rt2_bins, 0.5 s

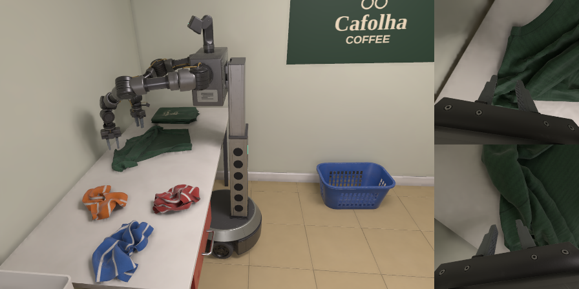R 585 -84 890, 0 -2 -100, -86 50 -1, 38. L 634 243 890, 2 -1 -100, -90 -44 -1, 38. Base. Camera -232 1774 1723, 13 -88 -46, -99 -12 -4

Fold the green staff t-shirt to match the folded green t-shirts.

0 130 133 115 132 130 91 168 132 126 115 130 131 109 172 128 128 128
